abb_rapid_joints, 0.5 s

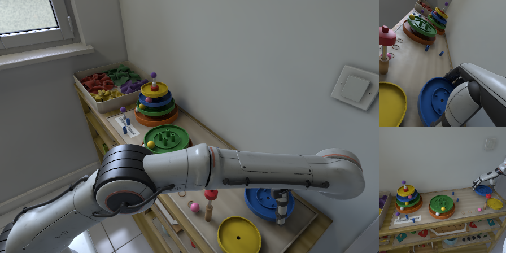R joints 32 43 56 4 105 -134, 679 -233 60, 0 0 -100, 42 91 0, 136, tips 22 -17 174, 30 152 176, 5 151 177, -18 146 172, -40 144 148. Torso joints 348. Base. Camera 215 -412 663, 50 62 -61, 79 -61 2
MoveAbsJ [31.9,43.3,55.9,3.8,104.5,-134.1], vmax, fine, tool0;
g_MoveTo 136.3;
Set_thumb [21.8,-17.4,174.1];
Set_index [30.1,151.6,175.5];
Set_middle [5.2,151.5,176.8];
Set_ring [-17.9,146.2,172.4];
Set_little [-39.6,144.0,147.5];
Set_torso [348.2];
Set_base [0.0,0.0,0.0];

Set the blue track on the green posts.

MoveAbsJ [24.5,24.8,80.9,12.8,88.4,-121.7], vmax, fine, tool0;
g_MoveTo 133.0;
Set_thumb [19.8,6.5,178.0];
Set_index [29.3,137.3,179.4];
Set_middle [6.2,141.3,177.8];
Set_ring [-17.4,141.5,173.1];
Set_little [-39.3,143.7,147.7];
Set_base [-0.1,0.0,0.0];
